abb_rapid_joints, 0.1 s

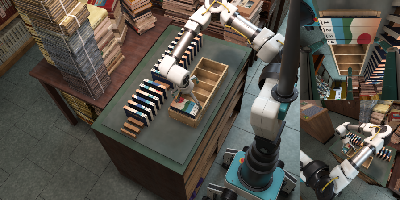R joints 113 19 -111 106 -82 91 -67, 431 -64 129, 2 -35 -94, 86 -47 19, 154, tips 0 -87 199, 77 45 199, -65 37 203. Torso joints 274. Base. Camera -18 717 1397, 40 -42 -81, -84 -52 -15
MoveAbsJ [112.8,19.0,-111.4,106.3,-82.2,91.0,-66.9], vmax, fine, tool0;
g_MoveTo 154.2;
Set_thumb [0.0,-86.8,199.4];
Set_index [76.7,44.8,199.3];
Set_middle [-64.9,37.4,202.6];
Set_torso [273.6];
Set_base [0.0,0.0,0.0];

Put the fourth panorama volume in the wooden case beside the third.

MoveAbsJ [112.6,18.7,-111.6,106.0,-82.1,91.3,-67.0], vmax, fine, tool0;
g_MoveTo 139.8;
Set_thumb [0.0,-84.8,200.4];
Set_index [74.6,41.8,200.3];
Set_middle [-64.8,37.4,202.6];
Set_base [0.0,-0.1,0.0];
